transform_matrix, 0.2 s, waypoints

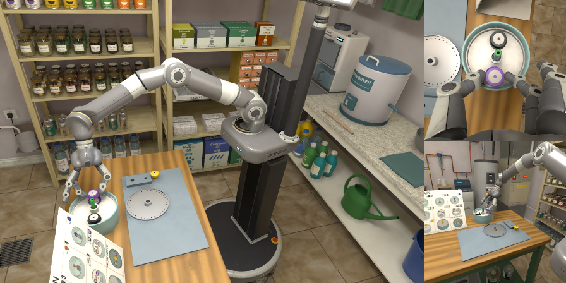R 785 -7 114, 9 43 -90, 99 -16 2, 38, tips 0 -32 176, 30 94 177, 0 29 178, -30 94 177. Base. Camera 846 909 987, -44 -68 -59, -86 50 7
matrix: 0.130 0.987 0.091 0.785 0.889 -0.156 0.430 -0.007 0.439 0.025 -0.898 0.114; gripper: 0.038; thumb: 0.000 -0.032 0.176; index: 0.030 0.094 0.177; middle: 0.000 0.029 0.178; ring: -0.030 0.094 0.177
base: 0.000 0.000 0.000

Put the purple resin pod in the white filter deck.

matrix: 0.130 0.987 0.091 0.784 0.889 -0.156 0.431 -0.006 0.439 0.025 -0.898 0.101; gripper: 0.023; thumb: 0.000 -0.026 0.174; middle: 0.000 0.020 0.176
